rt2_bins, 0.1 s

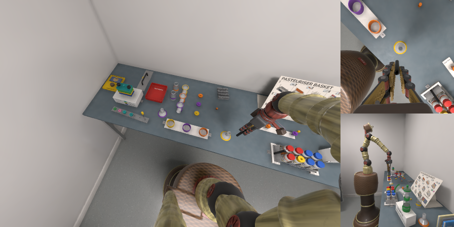R 398 -110 236, 0 1 -100, 78 -62 -1, 11. Base. Camera 36 211 893, 45 14 -88, 30 -95 0

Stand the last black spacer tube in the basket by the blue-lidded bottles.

0 128 109 128 128 128 126 239 128 128 128
